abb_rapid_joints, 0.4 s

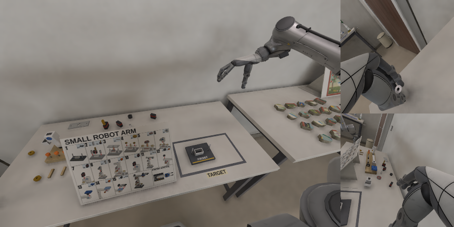R joints 67 84 -49 81 136 -78 -43, 619 -427 353, -9 25 -96, 49 85 17, 104, tips 9 -10 133, 25 112 135, 6 113 135, -11 113 131. L joints 46 102 -100 114 30 -56 138, 410 686 39, 1 4 -100, -26 -97 -4, 12, tips 16 -34 134, 25 -64 136, 7 -62 135, -11 -44 71. Torso joints 670. Base. Camera 137 -17 637, 74 -15 -66, -20 -98 0
T_ROB_R: MoveAbsJ [67.0,84.2,-49.1,80.8,136.3,-78.1,-42.7], vmax, fine, tool0;
T_ROB_R: g_MoveTo 103.7;
T_ROB_R: Set_thumb [8.8,-9.9,133.1];
T_ROB_R: Set_index [24.8,112.4,134.9];
T_ROB_R: Set_middle [6.5,112.8,135.3];
T_ROB_R: Set_ring [-11.3,113.2,131.3];
T_ROB_L: MoveAbsJ [45.6,101.7,-99.7,114.1,29.9,-55.7,138.1], vmax, fine, tool0;
T_ROB_L: g_MoveTo 12.5;
T_ROB_L: Set_thumb [15.8,-34.1,134.4];
T_ROB_L: Set_index [25.5,-63.5,135.6];
T_ROB_L: Set_middle [6.9,-61.9,135.5];
T_ROB_L: Set_ring [-10.9,-43.8,70.8];
Set_torso [670.2];
Set_base [0.0,0.0,0.0];

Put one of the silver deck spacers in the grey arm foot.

T_ROB_R: Set_index [24.9,112.2,134.9];
T_ROB_R: Set_middle [6.5,112.7,135.4];
T_ROB_R: Set_ring [-11.4,113.0,131.4];
T_ROB_L: MoveAbsJ [47.3,104.9,-98.1,116.7,32.9,-57.0,134.6], vmax, fine, tool0;
T_ROB_L: g_MoveTo 0.0;
T_ROB_L: Set_thumb [17.0,-46.9,131.2];
T_ROB_L: Set_index [24.6,-59.0,133.6];
T_ROB_L: Set_middle [6.4,-57.0,133.2];
T_ROB_L: Set_ring [-10.9,-43.8,67.8];
Set_base [0.0,-0.1,0.0];
